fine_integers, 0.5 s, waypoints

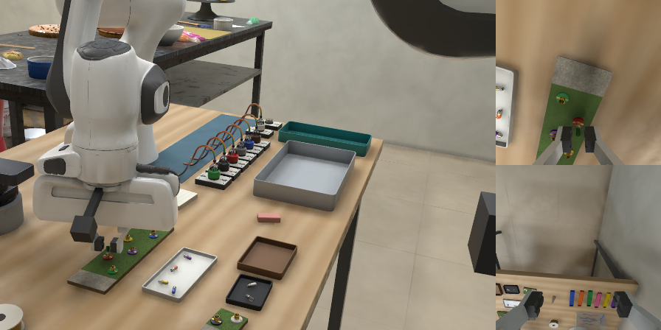R 694 -360 241, 0 0 -100, 0 -100 0, 80. L 229 -36 32, 1 -5 -100, -98 -19 0, 14. Camera 575 -658 444, -21 90 -37, 97 25 7
69435,-35986,24059,31411,5,7,8000,22855,-3627,3155,23999,-19755,677,1395

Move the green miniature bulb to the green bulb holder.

69450,-35989,24064,31416,2,-1,8000,22805,-3633,3107,24108,-19609,653,895
